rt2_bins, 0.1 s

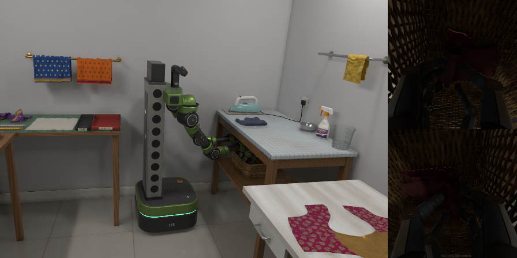R 714 -18 448, 2 18 -98, -100 -1 -2, 30, tips 0 -24 146, 12 23 147, -12 23 147. L 715 46 448, 2 -17 -98, 100 4 1, 30, tips 0 24 146, 12 -23 147, -12 -23 146. Base. Camera -484 -2144 1478, 29 91 -30, 96 -29 6

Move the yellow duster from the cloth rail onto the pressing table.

0 128 128 131 128 128 128 196 128 128 128 128 128 128 128 128 128 128 128 131 128 128 128 195 128 128 128 128 128 128 128 128 128 128 128 128
